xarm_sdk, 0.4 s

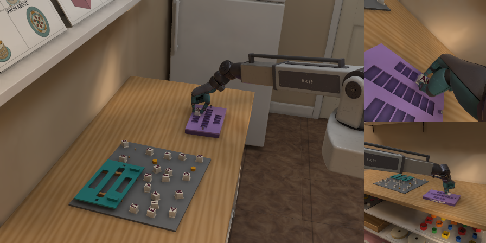R 697 -262 844, 2 1 -100, 99 17 2, 1, tips 15 35 122, 15 69 123, 7 33 70, -8 29 64, -17 31 56. Base. Camera 109 1528 1753, 31 -83 -46, -93 -37 5
arm.set_servo_cartesian([697.4, -262.3, 844.2, 178.8, -0.4, 99.6])
arm.set_gripper_position(9)
arm.move_thumb(14.9, 34.6, 122.3)
arm.move_index(15.1, 68.8, 123.0)
arm.move_middle(6.8, 32.5, 69.9)
arm.move_ring(-7.9, 28.5, 64.3)
arm.move_little(-17.1, 31.3, 56.2)
base.move(0.0, 0.0, 0.0)

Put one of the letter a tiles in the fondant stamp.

arm.set_servo_cartesian([697.6, -262.2, 844.3, 178.8, -0.4, 99.6])
arm.set_gripper_position(39)
arm.move_thumb(14.9, 31.6, 122.3)
arm.move_index(15.1, 71.7, 123.1)
arm.move_middle(6.8, 31.8, 70.4)
arm.move_ring(-7.8, 28.6, 64.3)
arm.move_little(-16.8, 31.4, 56.7)
